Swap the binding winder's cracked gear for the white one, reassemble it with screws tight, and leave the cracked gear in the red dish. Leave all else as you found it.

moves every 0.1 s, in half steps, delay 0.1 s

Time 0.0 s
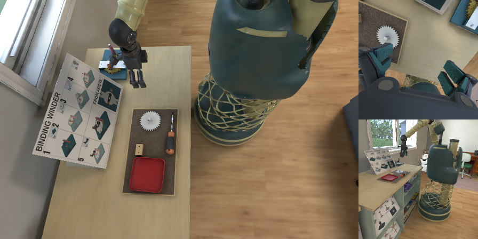C568 R444679377501600500499500600112e507555456

hold
B500500502
B500500506
B500500512
B500500518
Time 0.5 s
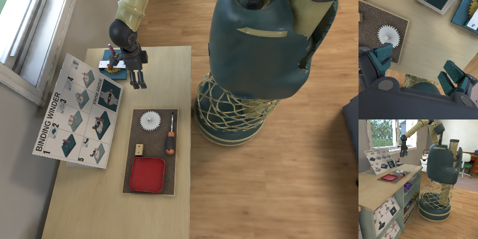C568 R444679376501600500497500600112e507555456

B500500524
R501500499 B500500529
B500500535
B500500540
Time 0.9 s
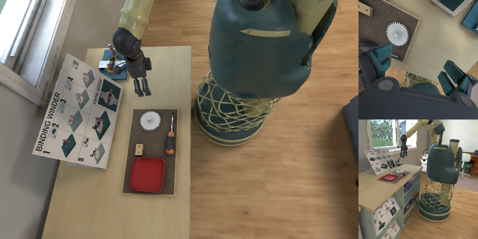C568 R449679366501600500489500599112e505555451

B500500546
B500500551
R500500497 B500500555
B500500559
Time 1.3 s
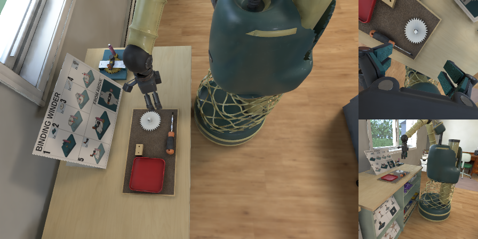C568 R459679349501600500475500597112e502555442

B500500564
B500500568
B500500571
B500500574
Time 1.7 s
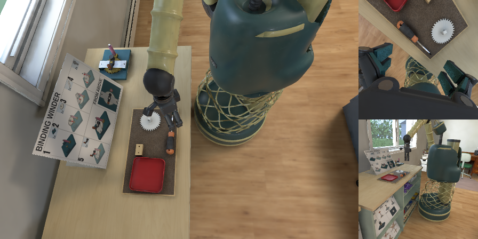C568 R477679329501600500456500590112e501556429

B500500576
B500500579
B500500581
R503500500 B500500582
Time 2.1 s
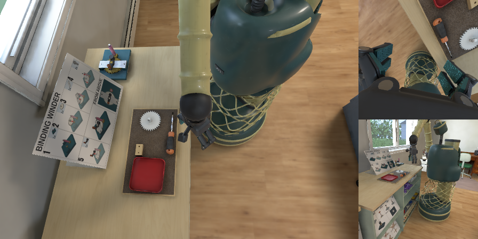C568 R504679310501600500436500577112e502556413

B500500583
B500500584
B500500585
B500500585
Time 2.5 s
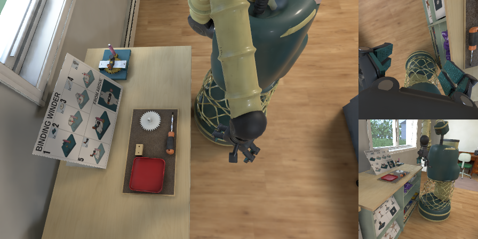C568 R536679297500600501419500558112e508556397

B500500583
B500500582
B500500581
B500500579
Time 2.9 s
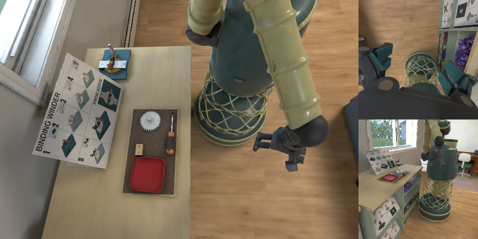C568 R570679294500600501406500535112e518556383

B500500577
B500500574
B500500571
B500500568
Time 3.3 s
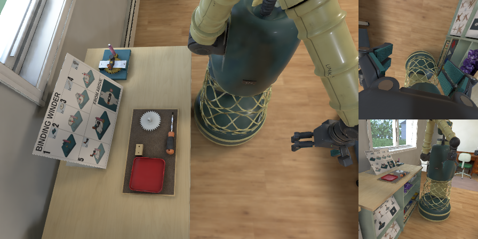C568 R601679298500600501401500513112e530556372

B500500564
B500500560
R499498499 B500500555
B500500551
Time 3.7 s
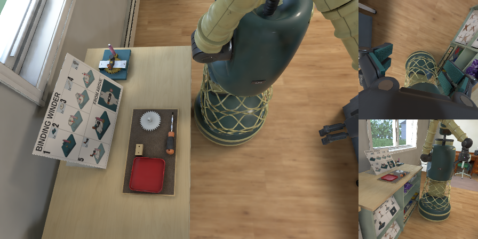C568 R626679307500600501400500493112e542556366

B500500546
B500500541
R499500501 B500500536
B500500530
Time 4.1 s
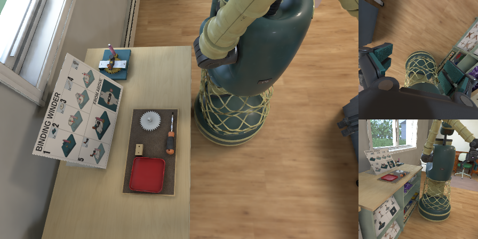C568 R642679315500600501402500480112e551555363

R499500499 B500500524
B500500518
R499500499 B500500512
B500500506
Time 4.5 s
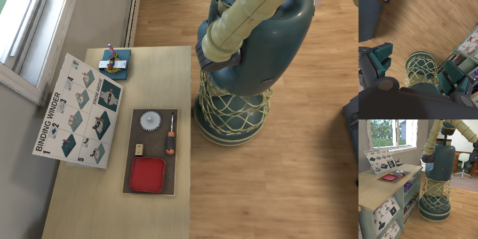C568 R649679320500600501404500474112e556555362

B502500502
B508500500
B517500499
B526500499
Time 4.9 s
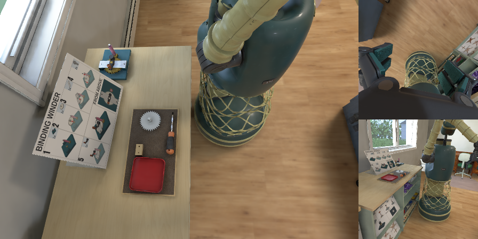C568 R650679319500600500404500472112e557555360

B534500499
B541500499
B548500499
B555500499
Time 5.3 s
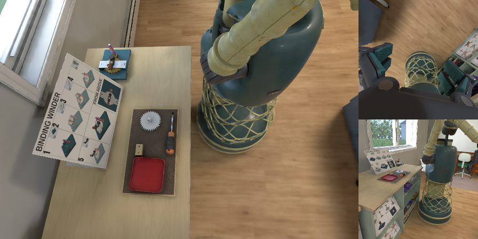C568 R655679303500600500404500473112e561555346

B560500498
B564500498
B567500498
B569500499
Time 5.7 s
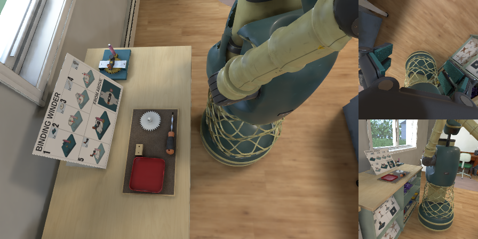C568 R660679280500600501404500473112e568555321

B569500499
B568500498
B566500498
B563500499
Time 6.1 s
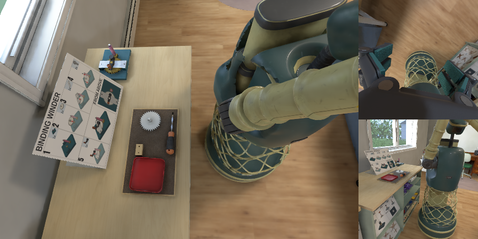C568 R669679247500600501404500474112e576555292

B559500499
B554500499
B547500499
B540500499
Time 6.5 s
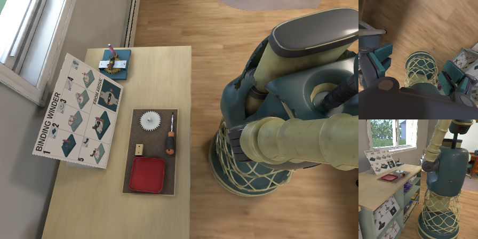C568 R675679222500600501403500474112e582555267

B532500499
B524500499
B515500500
B506500500
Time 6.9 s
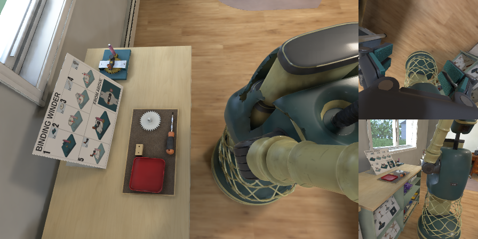C568 R678679210500600501403500474112e586555252

B501500497
B499500492
B499500486
B500500480
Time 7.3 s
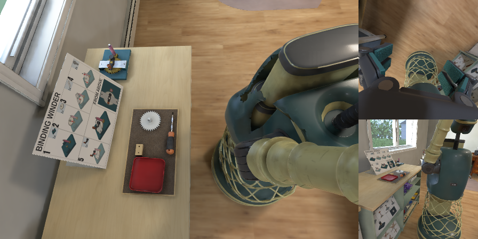C568 R677679208500600501403500476112e586555251

B500500474
R499500499 B499500469
B499500464
B500500458
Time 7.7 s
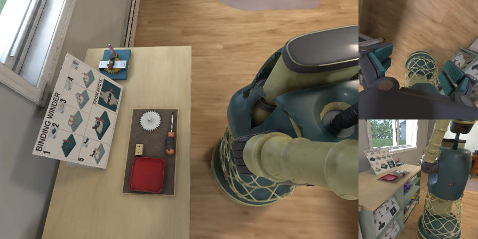C568 R667679202500600501401500484112e581555252

B500500452
B500500448
R499498501 B500500444
B500500439
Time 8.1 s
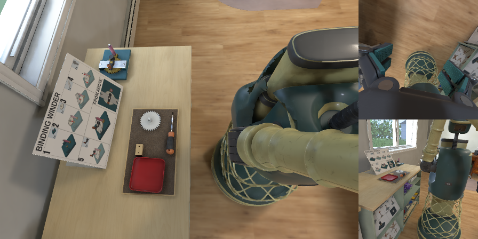C568 R649679193500600501400500499112e571555256

B500500435
R499500501 B500500432
B500500429
B500500425
